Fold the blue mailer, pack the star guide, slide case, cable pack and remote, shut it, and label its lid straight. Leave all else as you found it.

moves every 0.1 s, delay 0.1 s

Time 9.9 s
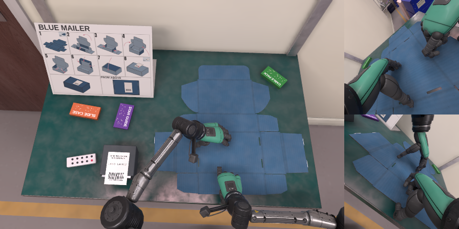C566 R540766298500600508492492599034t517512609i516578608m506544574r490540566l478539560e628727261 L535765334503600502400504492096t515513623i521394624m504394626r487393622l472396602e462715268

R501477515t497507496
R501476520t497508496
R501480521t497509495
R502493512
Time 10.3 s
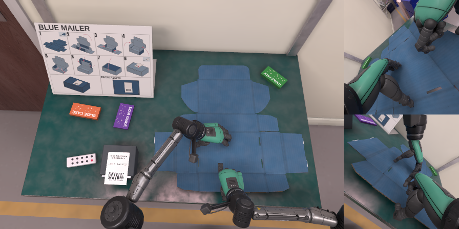C566 R540759300499600508492492599035t517512609i516578608m506544574r490540566l478539560e627725263 L535765334503600502400503492096t514513623i521394624m504394625r487393622l472396602e462715268

R502511500t498510494e502501498 Lm499496501
R502525489t498508495e504506492
R502528485e504509490 Lt502496502
R501520491t498503497
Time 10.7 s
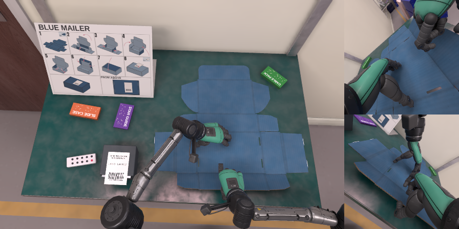C566 R540759298500600509492491599028t516519606i516578608m506544574r490540566l478539560e628725263 L535765334503600502400503492096t515513623i521394624m504394625r487393622l472396602e462715268

R501509497t498499499 Lt501495502
Rt501494502
R501501502t502493503 Lm497495500
R503501502 Lt500495501
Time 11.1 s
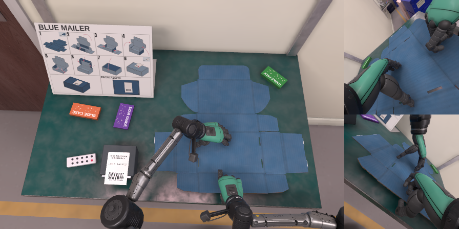C566 R541764295500600509492491599025t514522605i516578608m506544574r490540566l478539560e628727261 L535765334503600502400503492096t516513623i521394624m505394625r487393622l472396602e462715268

R516502502t501497501 Lm496495500
R531502501 Lt500495501
R541502501
R543502500e542485483
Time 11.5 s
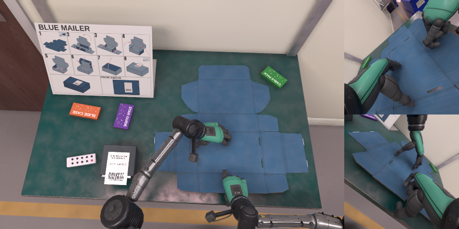C566 R546764295500600509492491599030t516516607i516578608m506544574r490540566l478539560e634726259 L535765334503600502400503492096t516513623i521394624m505394625r487393622l472396602e462715268

R541502500e540483482
R538503502e535483482 Lt500493502
R529507504 Lm496495501
R520509508
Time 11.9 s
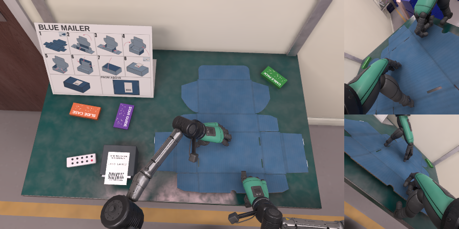C566 R561765294499600509492491599030t516516607i516578608m506544574r490540566l478539560e650720251 L535765334503600502400503492096t515513622i521394624m504394625r487393622l472396602e462715268

R510508510 Lt500494501
R504505512 Lt500495501
R501503513i500501501
R500501514i500502501
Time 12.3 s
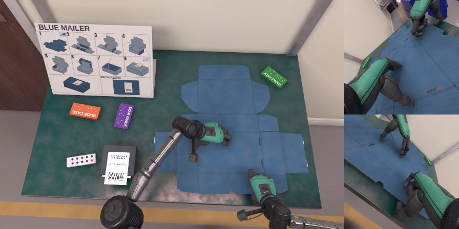C566 R568767297499600509492491599030t516516607i516577607m506544574r490540566l478539560e654718248 L535765334503600502400503492096t515513622i521394624m504393625r487393622l472396602e462715268

R501495515
R501489516 Lm497496501
R501483515t499502499
R500479514t499502499
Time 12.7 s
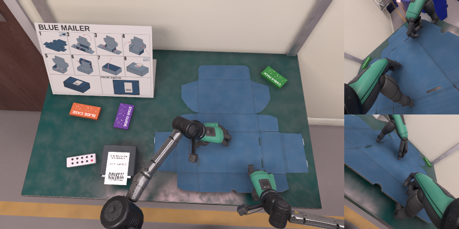C566 R568764300499600509492491599032t517515607i516579608m506544574r490540566l478539560e654717250 L535765334503600502400503492096t515512622i521394624m504393625r487393622l472396602e462715268

R500476518e498489511
R500476522
R501477528t499502499 Lm496496500
R501480532
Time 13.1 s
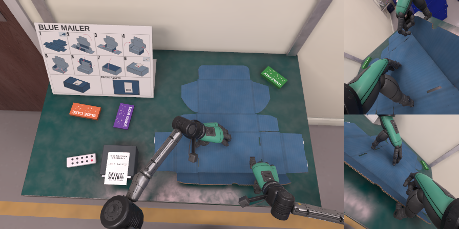C566 R568756306500600509492491599031t516515607i516579608m506544574r490540566l478539560e653713253 L535765334503600502400503492096t515512622i521394624m504393626r487393622l472396602e462715268

R500486537
R500492538
R500501537
R501509534t499503498e491498509
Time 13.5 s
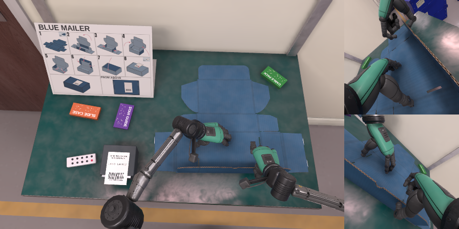C566 R568750318500600509492491599032t516515608i516579608m506544574r490540566l478539560e650711258 L535765334503600502400503492096t515512622i521394624m504393625r487393622l472396602e462715268

R501517528
R501518523 Lm497497501
R501516516
R501511510t499502498
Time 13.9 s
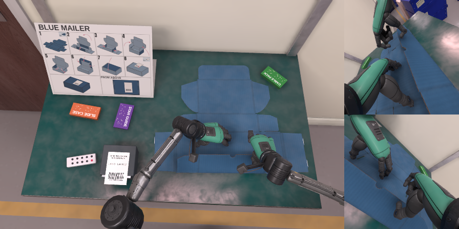C566 R568754329499600509492491599031t516516607i516579608m506544574r490540566l478539560e647711261 L535765334503600502400503492096t515512623i521394624m504393625r487393622l472396602e462715268

R501502496499495500500t499503498
R502493481498490499500
R508480469498484499500 L500516501498500503500m498497501
R516470462498481499500
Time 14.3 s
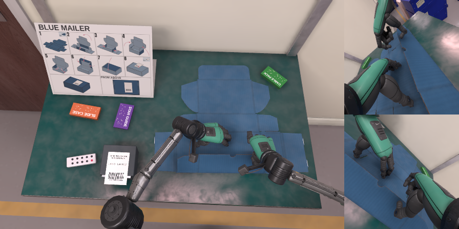C566 R568753326499600508486492599029t516518606i516579608m506544574r490540566l478539560e649711259 L535765334503600502400503492096t515512623i521394624m504393625r487393622l472396602e462715268

R529467464497478499500 L500516500
R541472468496476499500t500498500
R551486472495476499500t501497501
R557499474495477499500
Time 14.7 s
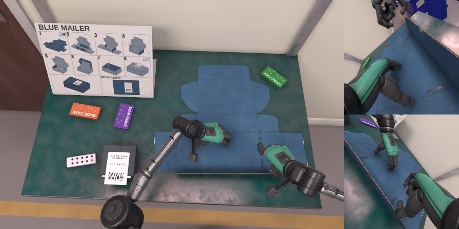C566 R579741312499600505458495591028t515519606i516579608m506544574r490540566l478539560e664700247 L535765334503600502400503493096t516512623i521394624m504393625r487393622l472396602e462715268

R557506475496478499500 Lm497498501
R552507478497481500500
R533505487497488500500
hold
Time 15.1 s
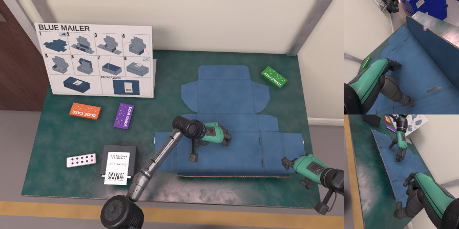C566 R600741301500600502433499575031t516516607i516579608m506544574r490540566l478539560e676686224 L535765334503600502400503493096t516512623i521394624m504393625r487393622l472396602e462715268

R501502501
hold
Lm498498500
hold
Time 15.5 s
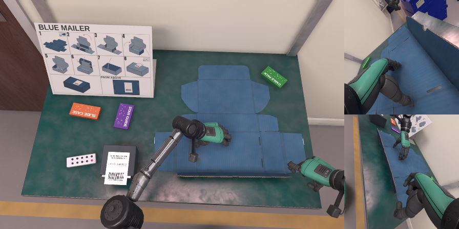C566 R603741299500600500430500572031t516516607i516579608m506544574r490540566l478539560e677684221 L535765334503600502400503493096t515512623i521394624m504393625r487393622l472396602e462715268

R501502502 Lt499495501
R501503503 Lm498498501
R501503504
hold
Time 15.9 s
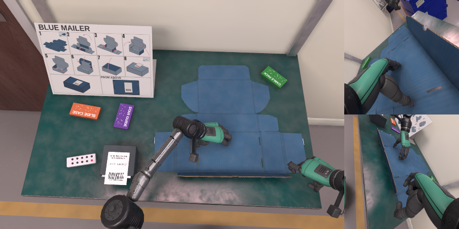C566 R604742299500600500430500572031t516516607i516579608m506544574r490540566l478539560e677684221 L535765334502600502400502493096t515512623i521394624m504393624r487393622l472396602e462715268

hold
Lm498499502
hold
hold
hold
Lt498495501
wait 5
Lm498499502
hold
hold
hold
hold
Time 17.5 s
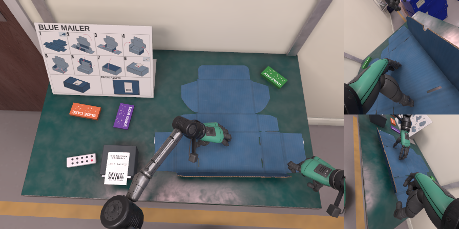C566 R604742300500600500430500572031t516516607i516579608m506544574r490540566l478539560e677684222 L535765334503600502400503492096t515512623i521394624m504393625r487393622l472396602e462715268

hold
hold
hold
Lm498499501
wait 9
Lm498500500
hold
hold
hold
hold
Lm498500502
hold
hold
hold
Lm498500502
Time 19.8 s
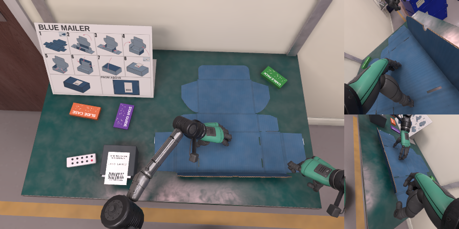C566 R604742300500600500430500572031t516516607i516579608m506544574r490540566l478539560e677684222 L535765334502600502400503492096t515513622i521394624m504394625r487393622l472396602e462715268

hold
hold
Lm498500502
hold
hold
hold
Lt498495501
hold
hold
hold
Lm498499502
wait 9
Lm498499501
hold
hold
hold
hold
Lm498499501
hold
R501502500500499500500
R507504490500497500500
R512507479500494500500
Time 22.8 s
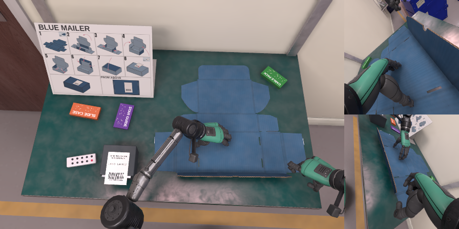C566 R604742299500600500430500571031t516516607i516579608m506544574r490540566l478539560e677684221 L535765334503600502400503492096t515512623i521394624m504394625r487393622l472396602e462715268

R515517471499493500500 Lm498499501
R514529471499495500500
R508542481499501500500
R500548493499506500500
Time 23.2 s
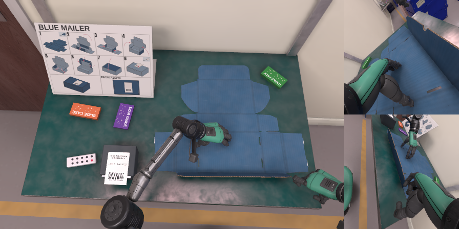C566 R609748289501600500425500566031t516516607i516579608m506544574r490540566l478539560e678677211 L535765334503600502400503492096t515512623i521394624m504394625r487393622l472396602e462715268

R494541509499509501500
R493528521500509500500
R494515530500507500500 Lm498499501
R495506533500502500500
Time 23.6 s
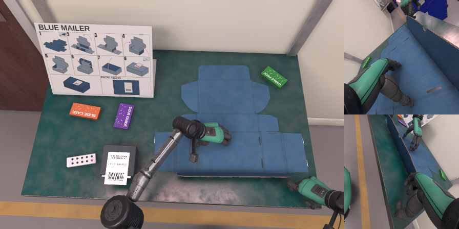C566 R607763290500600500432500573031t516516607i516579608m506544574r490540566l478539560e677683216 L535765334503600502400503492096t515512622i521394624m504394625r487393622l472396602e462715268

R493501533500496500500
R491501530500492500500e493514525
R489501527500487500500
R489501525500484500500i499500500
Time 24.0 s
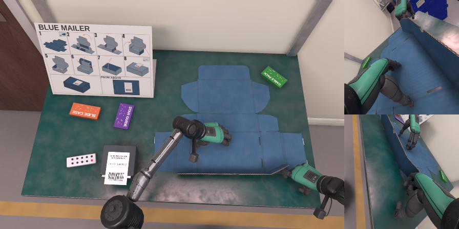C566 R605765300500600500431500572031t516516607i516578608m506544574r490540566l478539560e675691226 L535765334503600502400503492096t515512622i521394624m504393625r487393622l472396602e462715268

R486502521500482500500
R484501519500481500500
R482501515500481500500
R481502512499481500500
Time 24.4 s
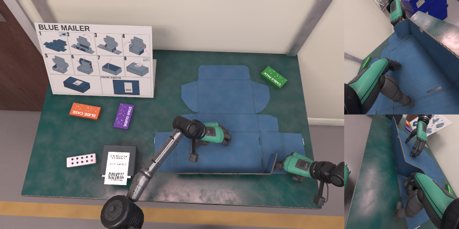C566 R599765310500600500415500552030t516516607i516578608m506544574r490540566l478539560e671696236 L535765334503600502400503492096t515512622i521394624m504394625r487393622l472396602e462715268

R480502508499482500500
R480501505500482500500
R481501502500482500500
R482501500500481500500
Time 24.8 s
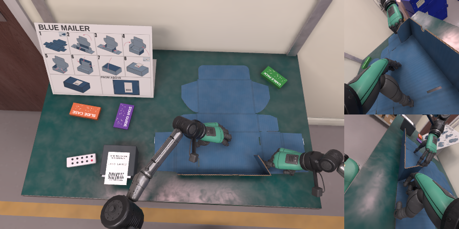C566 R591765313500600500404500528030t516516607i516578608m506544574r490540566l478539560e665701245 L535765334503600502400503492096t515512622i521394624m504393625r487393622l472396602e462715268

R483501496500482500500 Lt499495500
R484501494500483500500
R488502495499489500500
R491499499 Lt498495501m498500501
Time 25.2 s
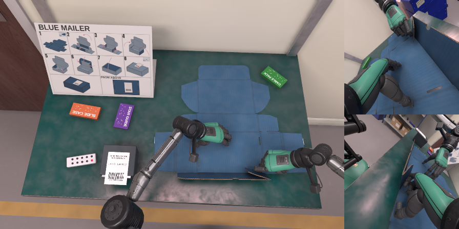C566 R584765311500600501400500503030t516516607i516577608m506544574r490540566l478539560e661704250 L535765334502600502400502492096t515513622i521394624m504393625r487393622l472396602e462715268

R495489503500501500500i499503500
R498475508501503500500e504489502
R501462514502504501500e505484503
R503458519503504502500 Lm498500502
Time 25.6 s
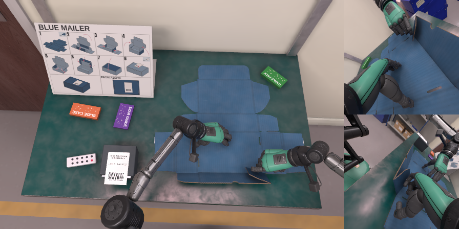C566 R582761311500600501400500500031t516516607i516578607m506544574r490540566l478539560e660703252 L535765334502600502400502492096t515513622i521394624m504394625r487393622l472396602e462715268

R507467530503505502500
R511482541503505502500i500499500
R515499548503505502500 Lm498500502
R516511550503505502500
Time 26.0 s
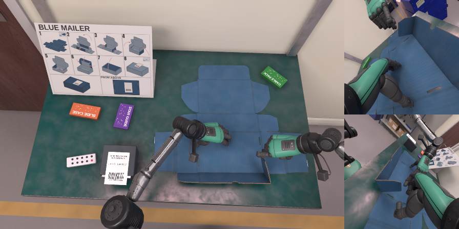C566 R584746322497600506400497507031t516516607i516579607m506544574r490540566l478539560e660699255 L535765334502600502400503492096t515513622i521394624m504393625r487393622l472396602e462715268

R517518550503505501500
R517519550503504501500e479505519
R518519550504504501500e476504520
R517519549504504501500e472504521
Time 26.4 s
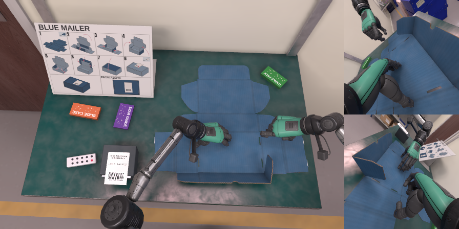C566 R590749339495599510401494513031t516516607i516579607m506544574r490540566l478539560e652701262 L535765334503600502400503492096t515513622i521394624m504393625r487393622l472396602e462715268

R514524542503504501500
R511530533502503501500
R507533519
R503530509
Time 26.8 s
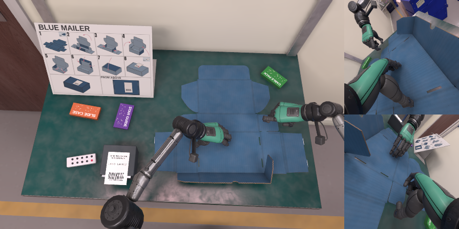C566 R596758358493599514402491518031t516516607i516579607m506544574r490540566l478539560e640704270 L535765334503600502400503492096t515513622i521394624m504393625r487393622l472396602e462715268

R501519503
hold
R501503502
hold
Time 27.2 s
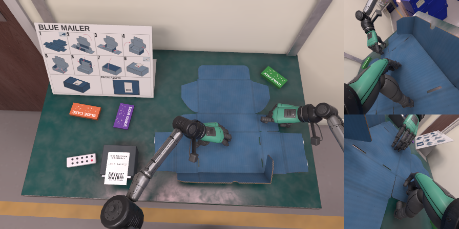C566 R597765359494599515402491518031t516516607i516579607m506544574r490540566l478539560e636706271 L535765334503600502400503492096t515513622i521394624m504393625r487393622l472396602e462715268

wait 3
R501503503
R501503503500500500500
hold
R500502502
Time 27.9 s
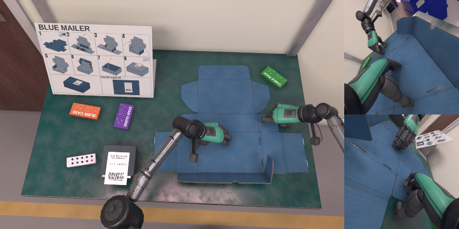C566 R597766360494599515402491518031t516516607i516579607m506544574r490540566l478539560e636706271 L535765334503600502400503492096t515513622i521394624m504393625r487393622l472396602e462715268

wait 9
R497506502
R494509503
R491508502
R488508502
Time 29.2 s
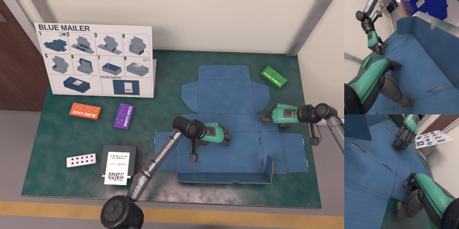C566 R597766360494599516402491518031t516515607i516579607m506544574r490540566l478539560e635706271 L535765334503600502400503492096t515513622i521394624m504393625r487393622l472396602e462715268

R486508502
R486508502 Lm499500501
R487507502
R489505502t501504499
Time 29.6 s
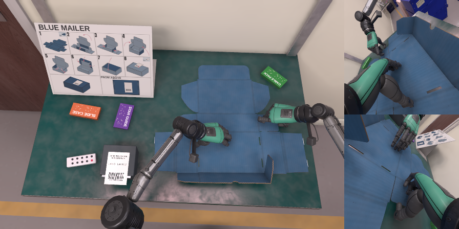C566 R594766360495599516402492519034t515513608i516579607m506544574r490540566l478539560e634706272 L535765334503600502400503492096t514513622i521394624m503394625r487393622l472396602e462715268

R490500502
R489494502t502506498 Lt500495501
R487486502t502507498
R484480502t502508496
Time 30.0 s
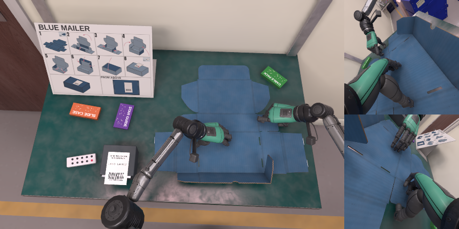C566 R594765360495599515402493519036t515511609i516579607m506544574r490540566l478539560e635706272 L536765334503600502400503492096t515513622i521394624m504394625r487393622l472396602e462715268

R479478502t501510495e503490503
R477482502e501491503 Lm498498502
R484495502t501511494
R495513501t501511494
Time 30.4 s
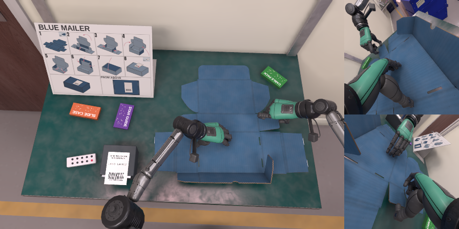C566 R591756360495599516402492519035t516511609i516579607m506544574r490540566l478539560e637702272 L536765334503600502400503492096t515513622i521394624m504395625r487393622l472396602e462715268

R509529502t501508495 Lm499498501
R513535501t501506496
R507527501t501503497 Lm499498501
Rt500501499 Lm499498501
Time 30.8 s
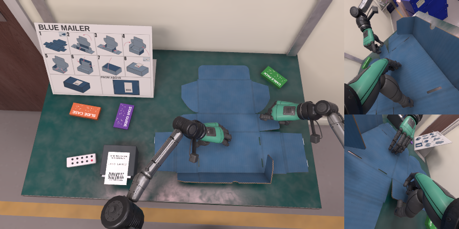C566 R596762360495599515402492518025t516521605i516579607m506544574r490540566l478539560e637705271 L535765334503600502400503492096t515512622i521394624m504394625r487393622l472396602e461715268

Rt500498500
Rt500497500
Rt500497500 Lm498498501
Rt500497500
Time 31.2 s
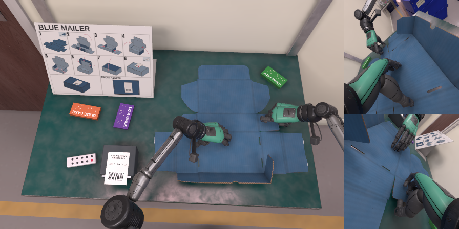C566 R596764360494599515402491518026t516520605i516579607m506544574r490540566l478539560e636706271 L535765334502600502400502492096t515512622i521394624m505393625r487393622l472396602e462715268

Rt500497500
Rt500497500
Rt500497500
Rt500497500 Lm497498501
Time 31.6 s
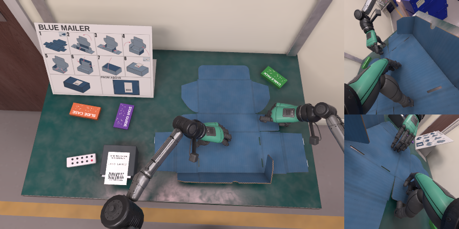C566 R595764360494599515402491518029t516517606i516579607m506544574r490540566l478539560e636706271 L535765334502600502400502492096t515512622i521394624m504393625r487393622l472396602e462715268

R499505502
R499511502
R497513502
R493509502
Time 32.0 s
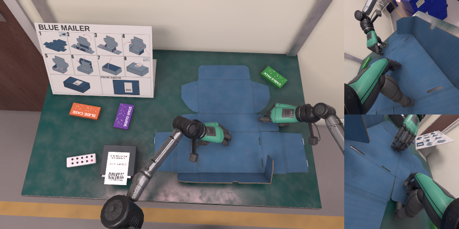C566 R595766360494599515402491518031t516515607i516579607m506544574r490540566l478539560e635706271 L535765334502600502400502492096t515512622i521394624m504393625r487393622l472396602e462715268

R490508502
R487508502
R485505502t501501499
R483499502
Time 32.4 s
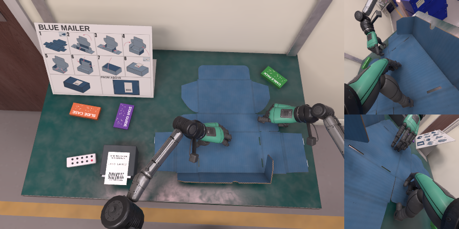C566 R594766360495599516402492519034t515512608i516579607m506544574r490540566l478539560e635706272 L535765334502600502400503493096t515512622i521394624m503394625r487393622l472396602e462715268

R481492503t502505498 Lm499498500
R480484503t502507497
R476477502t502510496 Lm498497501
R470476502t502512494 Lm498496501
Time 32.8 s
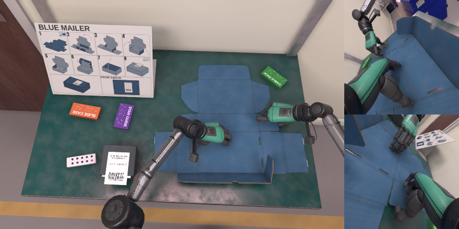C566 R592763360496599515402493519039t515507610i516579607m506544574r490540566l478539560e635706272 L536765334502600502400502493096t515513622i521394624m504395625r487393622l472396602e462715268

R463479502t502514493e495490506
R457484502t502515492
R454494502499501502500t501514493 Lm499495501
R456507504499504501500
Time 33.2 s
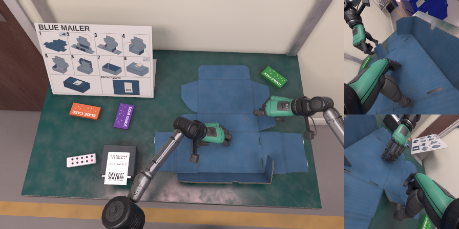C566 R584749360495599517402492519030t516517606i516579607m506544574r490540566l478539560e636700274 L536765334502600502400502492096t514512622i521394624m503395625r487393622l472396602e462715268

R465504507500508501500t500500498 Lt502497500m500496501
R469506504500509501500
R473514503500510501500t499496500 Lm498498501
R476520504500509500500t499495501 Lm498498501
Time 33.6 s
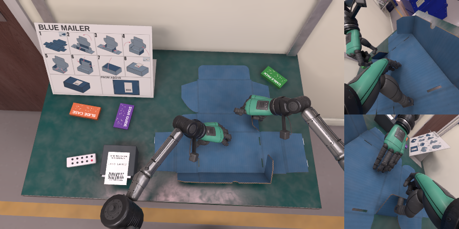C566 R567751361496599515404492527022t517525603i516579607m506544574r490540566l478539560e630701276 L535765335502600502400502492096t516510622i521394624m505392625r487393622l472396602e462715268

R481524505500509500500t499494501 Lm498498501
R486526504500508500500t499493501
R491524503500506500500t499492501 Lm497499501
R495520502t499492501
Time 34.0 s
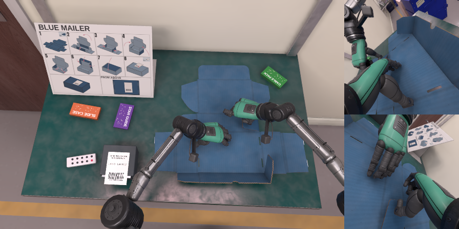C566 R559760362498599516408492539026t516521605i516579607m506544574r490540566l478539560e625705276 L535765334502600502400502492096t516511622i521394624m505393625r487393622l472396602e462715268

R500508502t499493500
R506490502499498500500e506491501 Lt500497501
R512472502498496501500t500495500
R516455502498494501500
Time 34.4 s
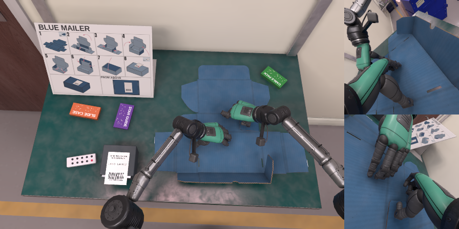C566 R559762362498599515409492540032t515515607i516579607m506544574r490540566l478539560e624705276 L535765334502600502400502493096t515511622i521394624m504393625r487393622l472396602e462715268

R522454497497493501500t501500499
R532461491497493501500t501502499
R543475485496493501500
R550489480496493501500
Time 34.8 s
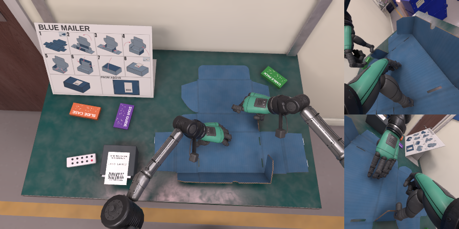C566 R567744359496599513406492532032t516514607i516579607m506544574r490540566l478539560e633698275 L535765334502600502400502493096t515511622i521394624m504394625r487393622l472396602e462715268

R552501477496493501500t500501500e537499478
R552507475496493501500e535500476
R551513475496493501500e531502476
R550518476496494501500e526504476
